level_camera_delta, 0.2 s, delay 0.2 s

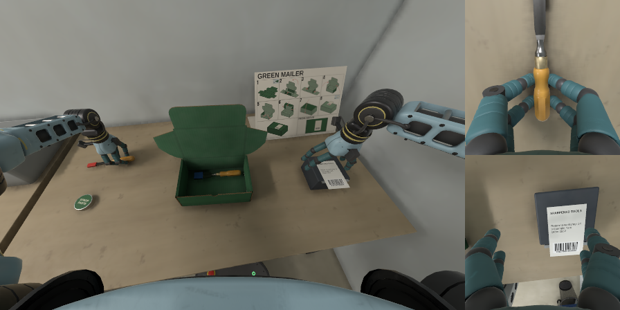R 311 423 297, 0 100 7, 100 0 0, 112, tips 19 -66 131, 19 66 131, -19 66 131, -19 -66 131. L -486 549 403, 1 100 0, -16 0 99, 12, tips 19 13 130, 19 -16 131, -19 -17 131, -19 16 131. Base. Head 0 52. Camera 564, 0 79 61, 100 0 0

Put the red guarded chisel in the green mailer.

R500500500500500500500t500500500i500500499m500499499r500501499 L502469499500500501488t500479489i500531481m500535479r500466480 B500500500
